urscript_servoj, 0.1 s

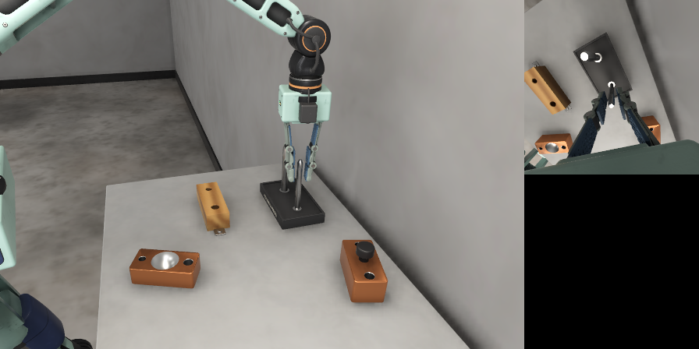R joints -15 53 -27 75 25 58 97, 634 -9 119, 0 0 -100, 92 -39 0, 24. Torso joints 410. Base. Camera 187 -650 528, 43 77 -47, 88 -48 1
servoj([-0.2612, 0.9207, -0.4697, 1.3101, 0.4387, 1.0129, 1.6908])
rq_move(211)
set_torso([0.410])
set_base([0.000, 0.000, 0.0000])

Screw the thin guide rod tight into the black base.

servoj([-0.2002, 0.8987, -0.3625, 1.3100, 0.3374, 0.9932, 1.2671])
